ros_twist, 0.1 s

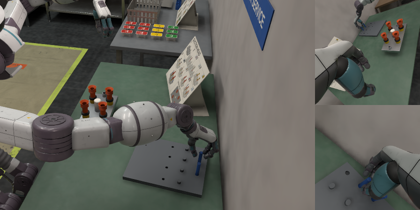R 1015 -22 79, 1 0 -100, 98 18 1, 24, tips 21 35 153, 34 80 154, 9 80 155. L 452 579 303, 0 0 -100, -71 71 0, 50, tips 21 -23 153, 30 -93 155, 6 -94 154. Base. Camera 888 -952 981, -6 81 -59, 99 12 6

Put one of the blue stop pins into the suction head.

right_twist: {linear: {x: 0.000, y: 0.000, z: 0.000}, angular: {x: 0.00, y: 0.00, z: 0.00}}
right_gripper: {position: 0.021}
right_thumb: {thumb_x: 0.003, thumb_y: 0.027, thumb_z: -0.001}
right_index: {index_x: 0.000, index_y: -0.026, index_z: 0.000}
right_middle: {middle_x: 0.000, middle_y: -0.029, middle_z: -0.005}
left_twist: {linear: {x: 0.000, y: 0.000, z: 0.000}, angular: {x: 0.00, y: 0.00, z: 0.00}}
left_gripper: {position: 0.049}
left_thumb: {thumb_x: 0.000, thumb_y: 0.000, thumb_z: 0.000}
left_index: {index_x: 0.000, index_y: 0.000, index_z: 0.000}
left_middle: {middle_x: 0.000, middle_y: 0.000, middle_z: 0.000}
cmd_vel: {linear: {x: 0.000, y: 0.000}, angular: {z: 0.00}}
